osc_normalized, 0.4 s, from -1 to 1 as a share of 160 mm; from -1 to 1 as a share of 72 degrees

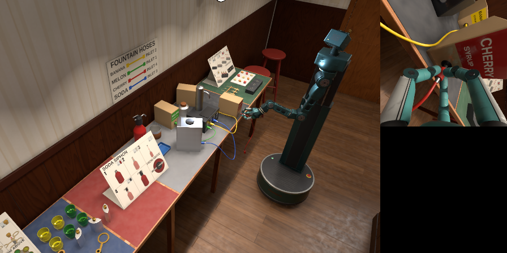R 283 -471 916, 5 -89 -45, -77 -32 55, 11, tips 0 -16 150, 7 4 147, -15 9 150. Base. Camera 2064 229 2286, -63 -44 -64, -60 80 4

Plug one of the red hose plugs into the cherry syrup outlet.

[-0.003, -0.033, -0.008, 0.000, 0.000, 0.000, 1.00, 0.000, 0.000, 0.000, 0.000, 0.000, 0.000, 0.000, 0.000, 0.000, 0.000, 0.000, 0.000]
